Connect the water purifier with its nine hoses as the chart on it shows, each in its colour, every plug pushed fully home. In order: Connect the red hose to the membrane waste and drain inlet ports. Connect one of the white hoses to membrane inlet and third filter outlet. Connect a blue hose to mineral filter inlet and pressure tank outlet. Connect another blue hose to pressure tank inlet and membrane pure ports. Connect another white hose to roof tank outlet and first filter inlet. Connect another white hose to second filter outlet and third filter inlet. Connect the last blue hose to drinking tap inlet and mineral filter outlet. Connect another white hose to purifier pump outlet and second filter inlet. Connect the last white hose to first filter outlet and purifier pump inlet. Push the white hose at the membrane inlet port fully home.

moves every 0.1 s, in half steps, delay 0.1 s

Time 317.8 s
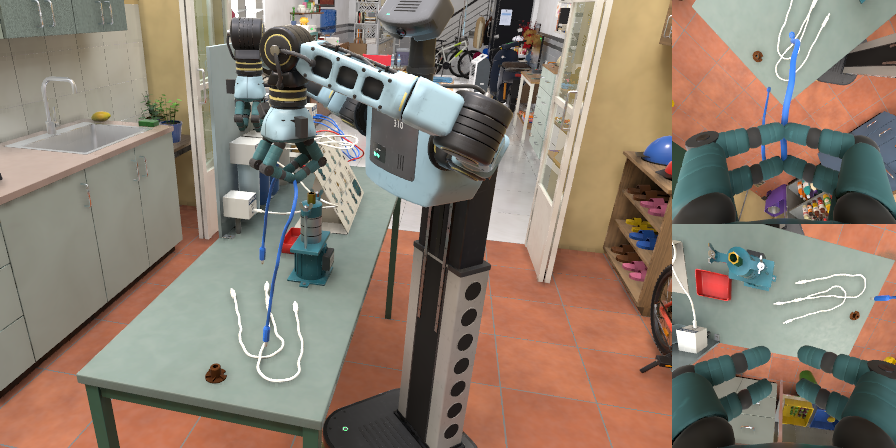C523 R455573547500600500500500400023t519481609i519520609m481519609r481480609e461540620 L485573456500600500581500558000t519506608i519493608m481493607r481506608e555543438

hold
L504498501
hold
hold
hold
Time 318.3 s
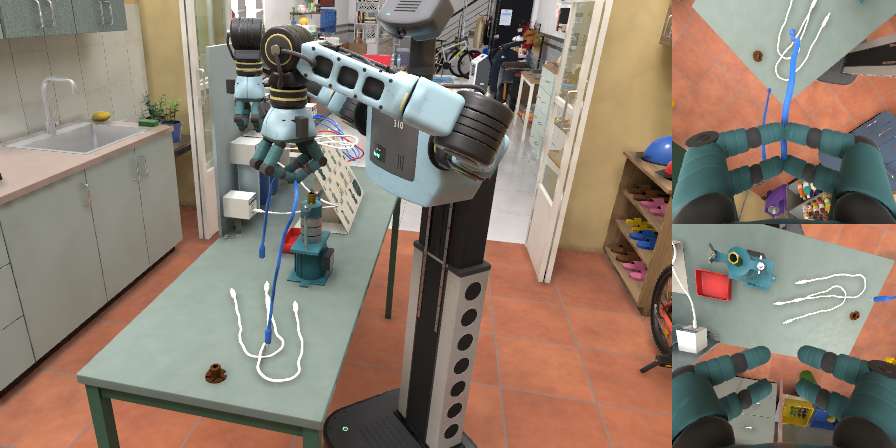C523 R455573547500600500500500400023t519481609i519520609m481519609r481480609e461540620 L485573456500600500581500558000t519506608i519493608m481493607r481506608e556543438

hold
B501502494
B504506482
B507510469
B509514456
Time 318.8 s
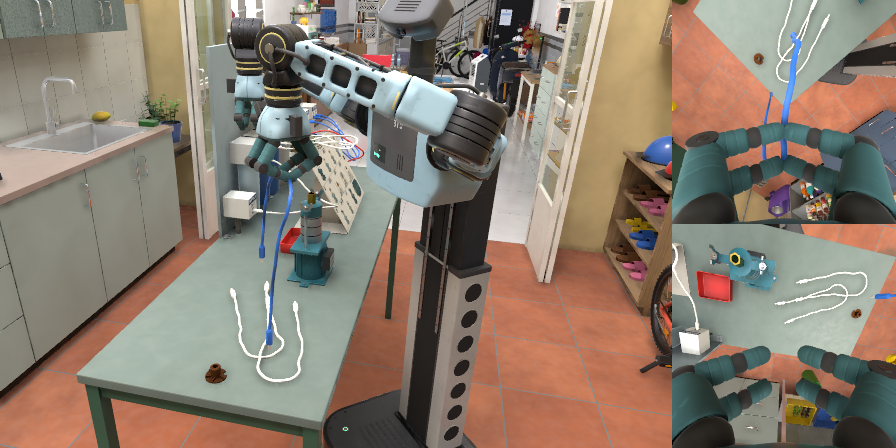C523 R455573549500600500496500400023t519481609i519520609m481519609r481480609e462540622 L481573457500600500583500555000t519506608i519493608m481493607r481506608e553543437

B512518445
B514521437
B516522431
B516523426
B517524425
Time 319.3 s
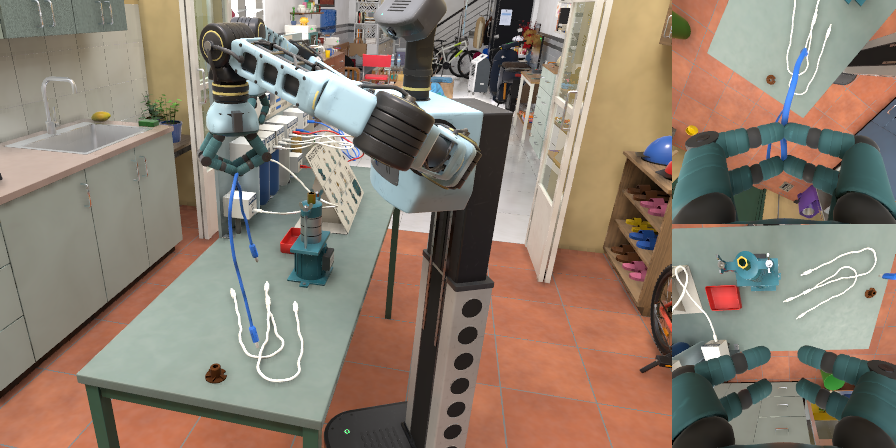C523 R453573561500600500474500403023t519481609i519520609m481519609r481480609e475540630 L458573465500600500594500535000t519506608i519493608m481493607r481506608e525543431

B516523427
B516522431
B514520437
B512517446
B509514457
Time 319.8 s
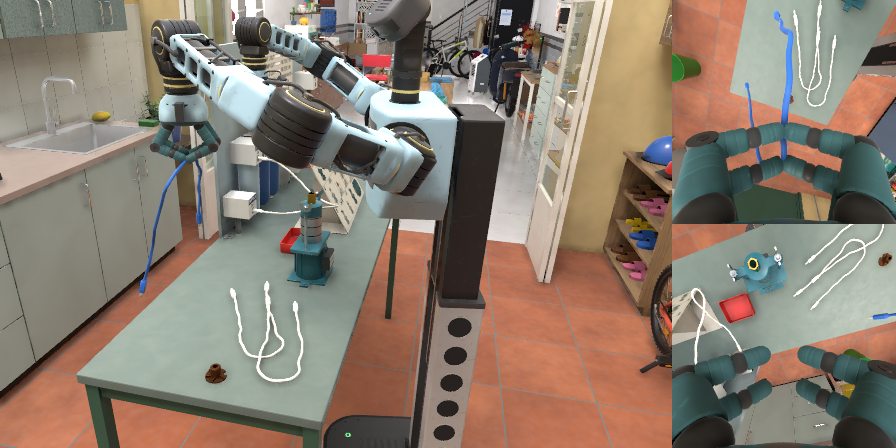C523 R454573576500600500450500413023t519481609i519520609m481519609r481480609e494540636 L434573481500600500600500510000t519506608i519493608m481492607r481506608e489543431

B506510469
B503505483
hold
L504498502
hold
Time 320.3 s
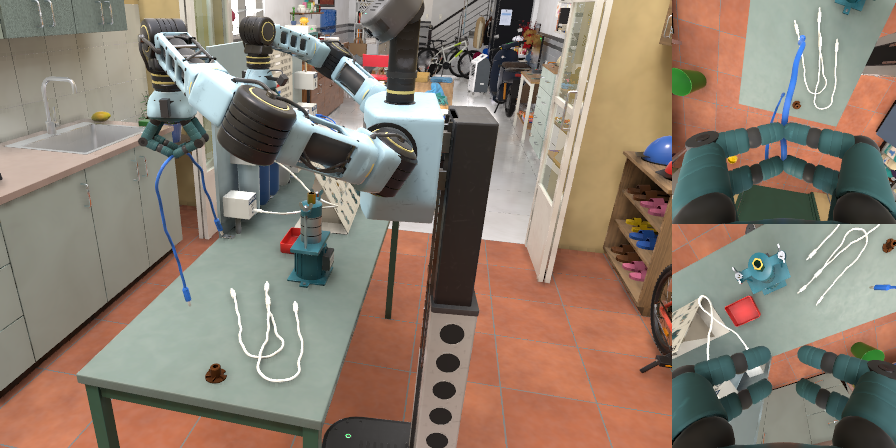C523 R455573580500600500443500418023t519481609i519520609m481519609r481480609e502540638 L428573488500600500600500502000t519506608i519493608m481492607r481506608e477543433

hold
hold
hold
R502504498500492500500 L492504501500492500500
R504512498500482500500 L475512503500484500500
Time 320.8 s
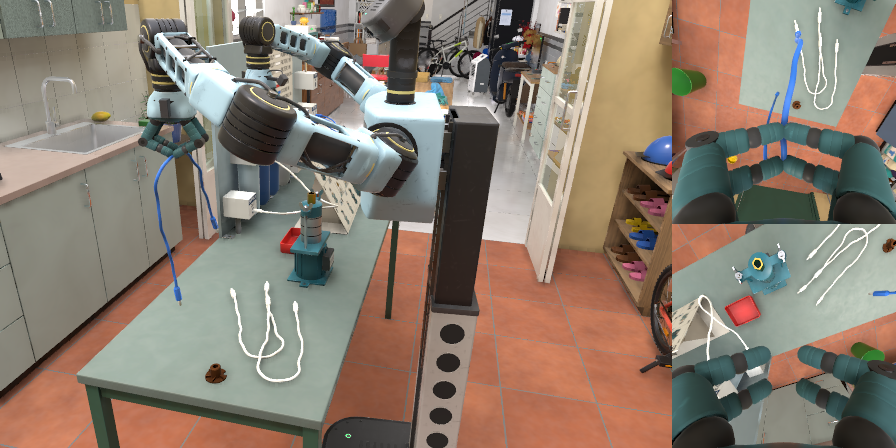C523 R455573580500600500444500417023t519481609i519520609m481519609r481480609e502540637 L428573488500600500600500502000t519506608i519493608m481492607r481506608e477543434

R502524498500466500500 L449528504500468500500
R500532498500454500500 L425540507500456502500
R498538496500446500500 L408556509500444502500
R500540496500446500500 L404568511500440502500
R502532496500454500500 L420576513500446502500
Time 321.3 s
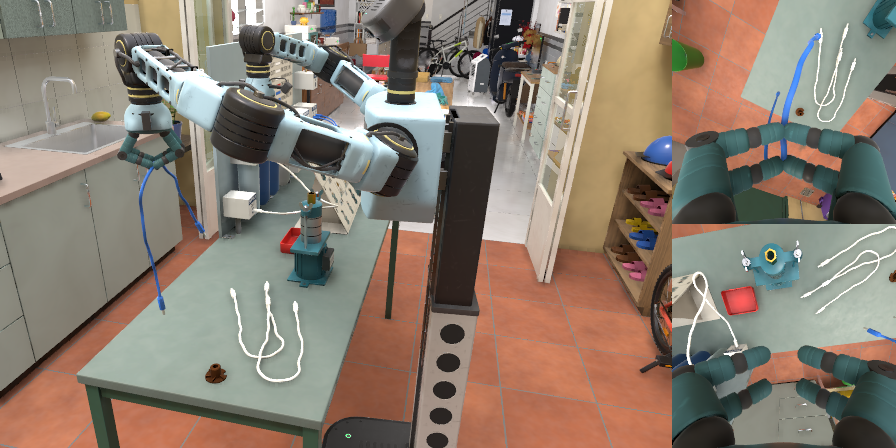C523 R455579580500600500470500405023t519481609i519520609m481519609r481480609e501543638 L414581489501600500595499530000t519506608i519493608m481493607r481506608e472544440

R502524498500466500500 L446578516500456504500e473524539
R504512498500480500500 L484576520500472504500e486522514
L517574524500484504500
L543568529
L555562533
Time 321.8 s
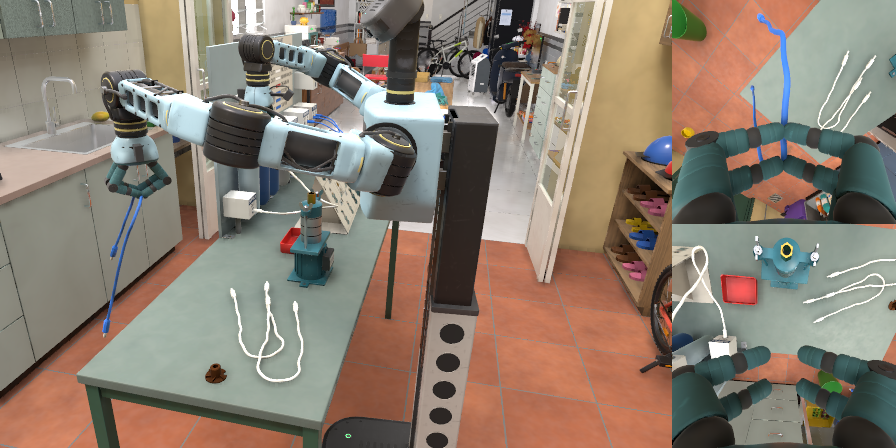C523 R455584579500600500489500401023t519481609i519520609m481519609r481480609e500546639 L407598493500600500585500553000t519506608i519493608m481493607r481506608e467550446

L562560538
L566556540
L568556540
L566556540
L566556538e498512498
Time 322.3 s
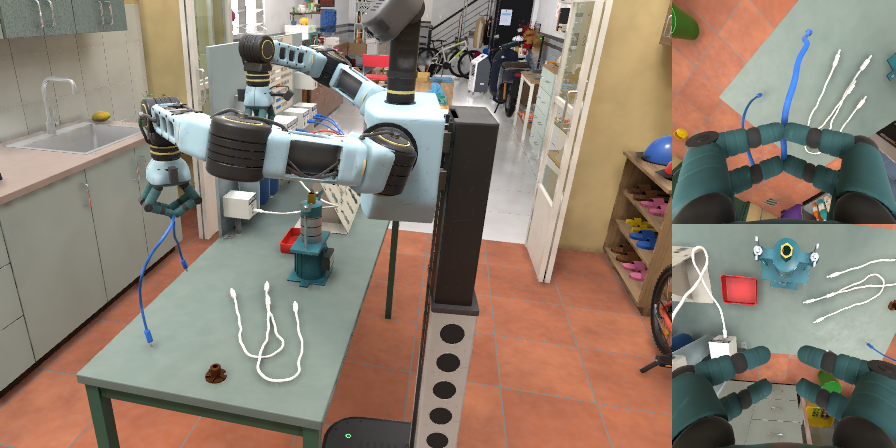C523 R455584579501600500489500401023t519481609i519520609m481519609r481480609e500546639 L420610501499600500584501554000t519506608i519493608m481493607r481506608e468554441

L564554538
L558548535
L551542530
L540532523
L528522515
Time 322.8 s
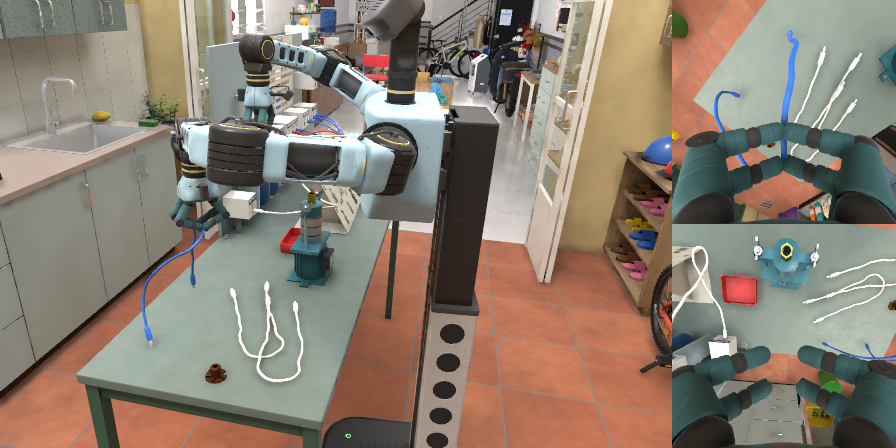C523 R455584579500600500489500401023t519481609i519520609m481519609r481480609e500546639 L432621509499600500584501554000t519506608i519493608m481493607r481506608e467556441

hold
hold
hold
hold
hold
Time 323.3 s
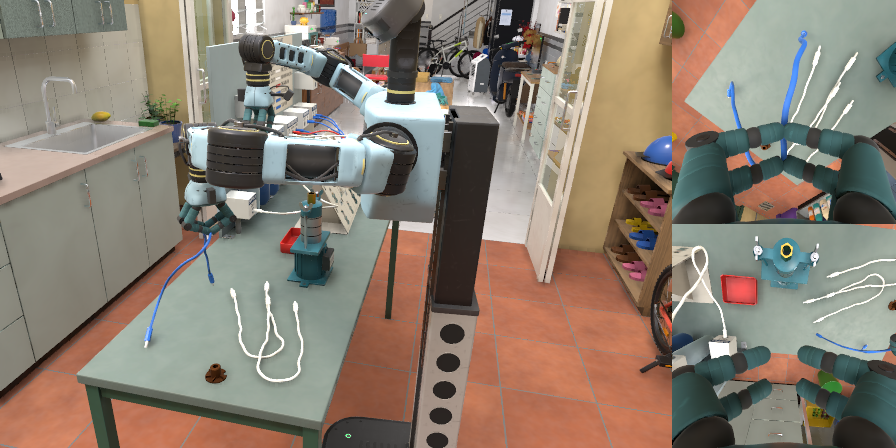C523 R455584579500600500489500401023t519481609i519520609m481519609r481480609e500546639 L434623511500600500584500553000t519506608i519493608m481493607r481506608e467557442

hold
hold
Li500519482
hold
hold
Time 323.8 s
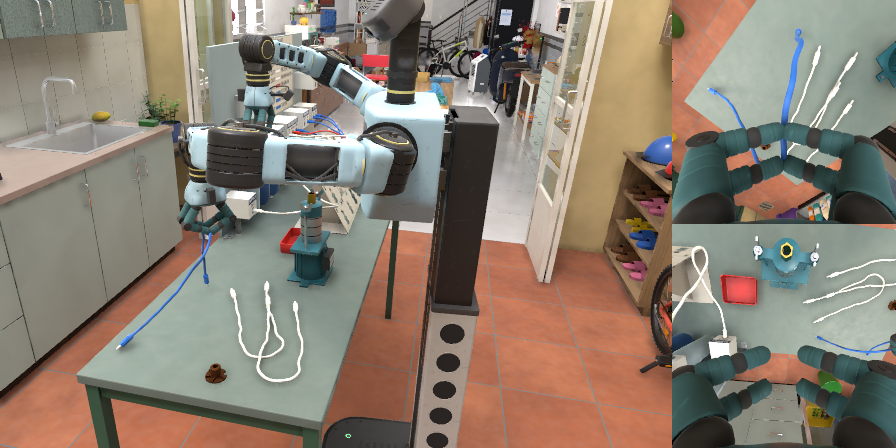C523 R455584579500600500489500401023t519481609i519520609m481519609r481480609e500546639 L434623511500600500584500554000t519506608i519493608m481493607r481506608e467557442

L508504503
L513510506
L523520513
L532530518
L543540525
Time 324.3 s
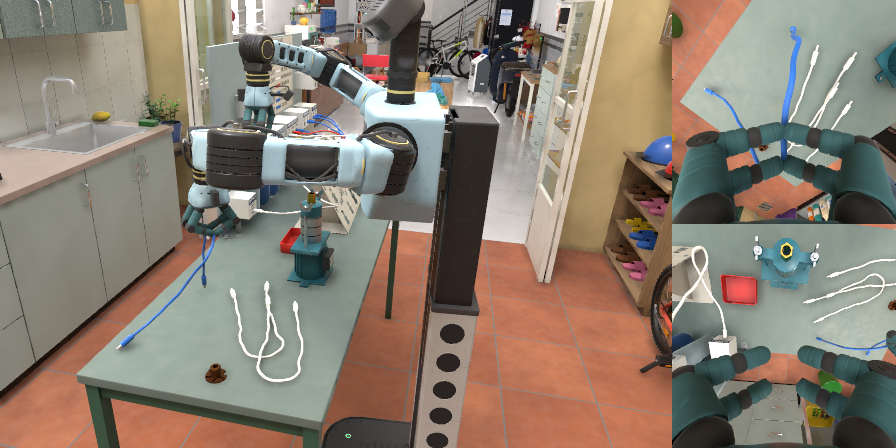C523 R455584579500600500489500401023t519481609i519520609m481519609r481480609e500546639 L436626512500600500584500554000t519506608i519493608m481493607r481506608e467558442

L551548530
L556554535e487518527
L558556535e487516529
L558558535
L558558533
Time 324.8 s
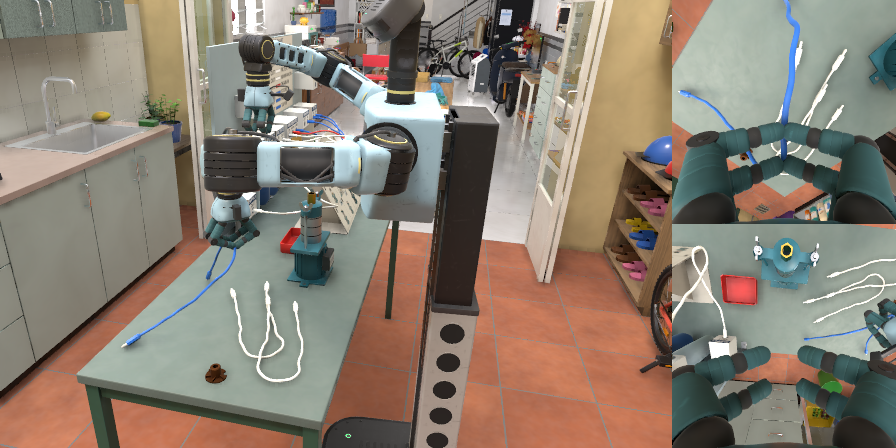C523 R455584579500600500489500401023t519481609i519520609m481519609r481480609e500546639 L447637519500600500584500554000t519506608i519493608m481493607r481506608e464561446

L557562533
L555564533
L553566530
L549568528
L545568526e491534539
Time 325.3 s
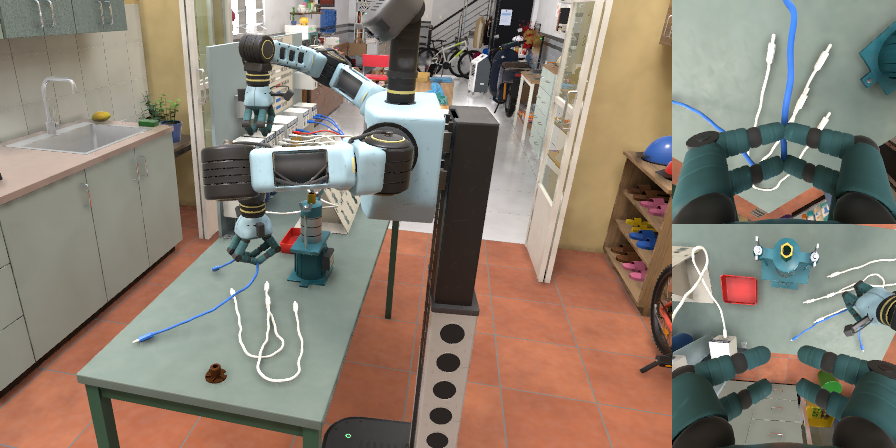C523 R455584579500600500489500401023t519481609i519520609m481519609r481480609e500546639 L458650526500600500584500554000t519506608i519493608m481493607r481506608e461568454

Re502494498 L544568523
L540568521
L536564518
L532564516
L527560513
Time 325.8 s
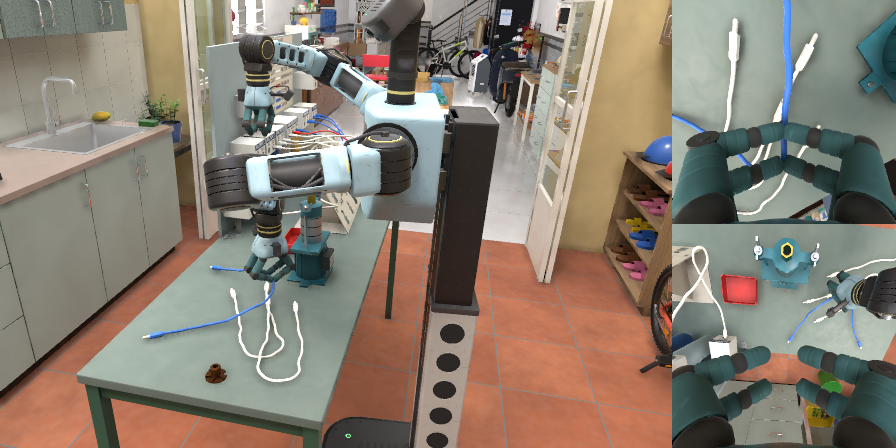C523 R455584579500600500489500401023t519481609i519520609m481519609r481480609e500545639 L467665531500600500584500554000t519506608i519494608m481493607r481506608e460576462

L523552511
L517542510
L513532506
L510522503500500500500
L506512501
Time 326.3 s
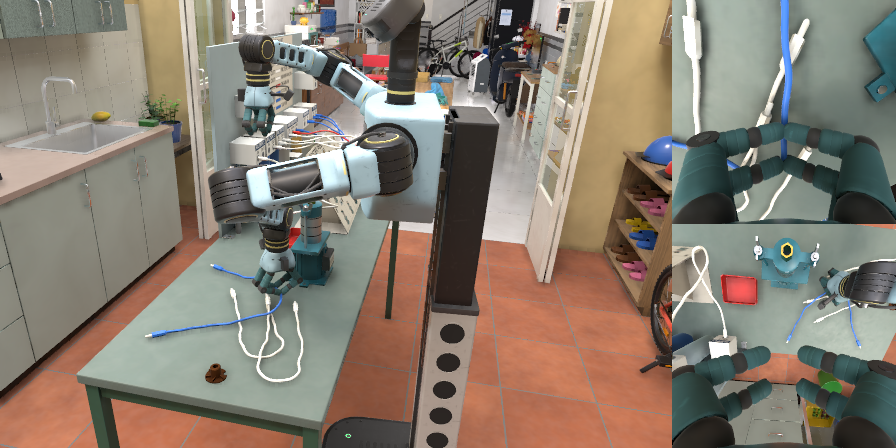C523 R455584579500600500489500401023t519481609i519520609m481519609r481480609e500545639 L471675534500600500584500554000t519506608i519494608m481493607r481506608e461583467

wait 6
L500500498
hold
hold
hold
L506504501
L512510501
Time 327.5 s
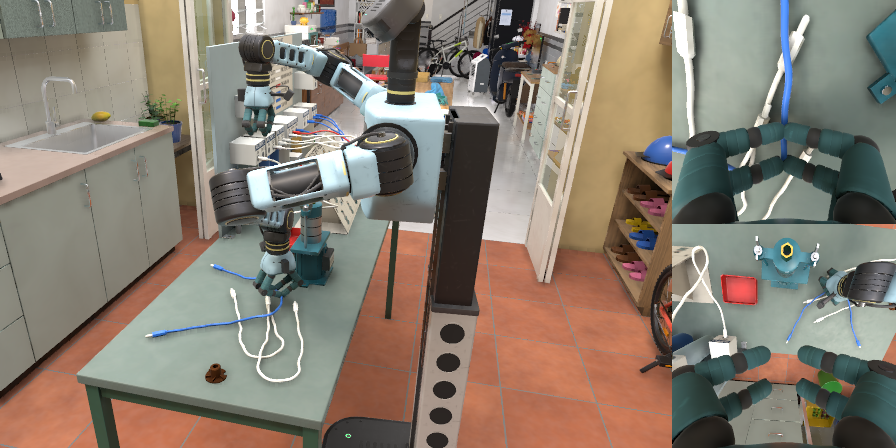C523 R455584579500600500489500401023t519481609i519520609m481519609r481480609e500545639 L471677534500600500584500554000t519506608i519494608m481493607r481506608e461584468

L516516502
L518516502i500518482m500517484r500483482
L514512502t500493493i500512488m500512490r500489488
Lt500504499i500499497m500499498r500501497
Lt500512501i500489501m500490502r500512501
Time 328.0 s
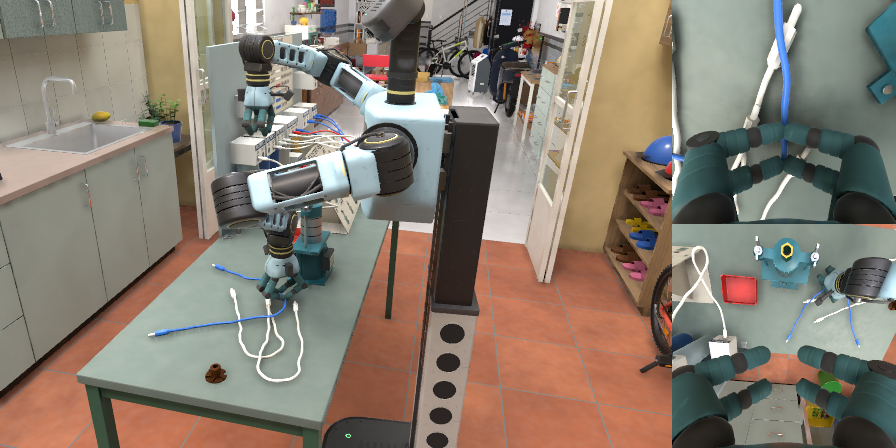C523 R455584579500600500489500401023t519481609i519520609m481519609r481480609e500545639 L473679534500600500584500554000t519506608i519493608m481492607r481506608e461586469

Lt500513502i500487502m500488503r500513501
Li500487502m500488503r500512501
Lt500503501i500494501m500495501r500505500
Li500498500r500501500
hold
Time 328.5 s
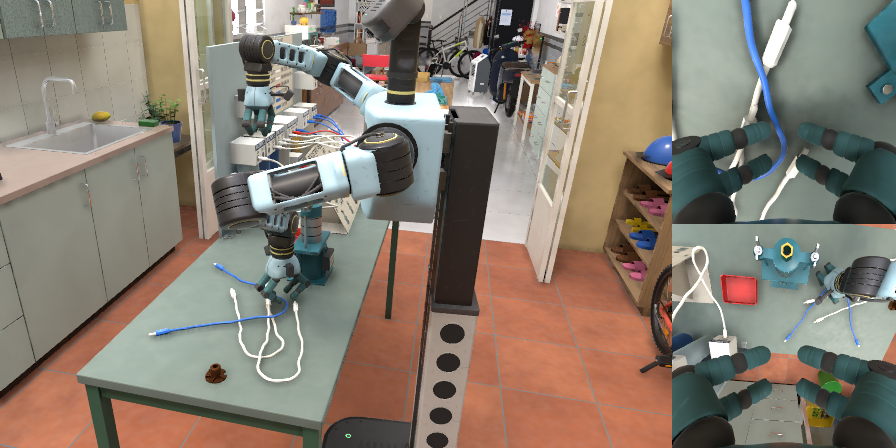C523 R455584579500600500489500401023t519481609i519520609m481519609r481480609e500545639 L473680534500600500584500554022t519519609i519481609m481480609r481519609e462587469

Li500501500
L500498498
L500492498
L500482498
L498466496500504500500
L495448495500508500500e493466489
L483426490500518500500e490446479
L469406486500528500500e491432471
